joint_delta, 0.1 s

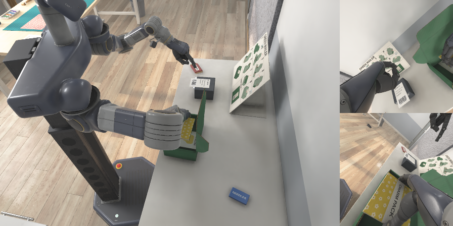R joints 32 101 -132 111 61 -12 31, 384 -45 112, 0 0 -100, 38 93 0, 96, tips 17 -23 117, 21 115 119, 4 114 122, -12 115 117, -28 103 103. L joints 70 59 -67 121 61 -79 12, 455 215 270, 13 -6 -99, -90 41 -14, 0, tips 32 -77 95, 29 -110 122, 5 -40 64, -10 -38 59, -22 -37 55. Torso joints 632. Base. Camera 338 -734 973, 1 67 -74, 99 -11 -8

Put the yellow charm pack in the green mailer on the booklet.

R484502496488510508496500t497503500i500491503m500490502r500497501l500502499 L500500500502500499501500t500500500i500500500m500500500r500501500l500500501 B500500500
